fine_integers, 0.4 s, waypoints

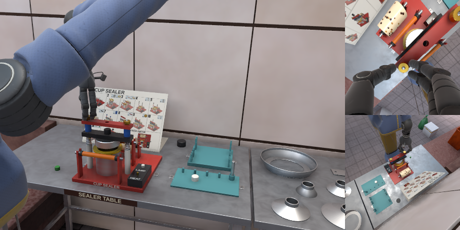R 600 -121 264, 0 0 -100, -77 -64 0, 30, tips 0 -27 177, 15 25 178, -15 26 178. Base. Camera -452 -700 659, 93 20 -32, 22 -97 4
60013,-12092,26375,-28474,13272,-20,3003,0,-2700,17688,1517,2542,17776,-1517,2563,17815,0,0,0

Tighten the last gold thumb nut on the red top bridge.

59896,-12035,26409,-31372,1700,12,3033,0,-2683,17687,1517,2496,17767,-1517,2574,17809,-1,-4,0
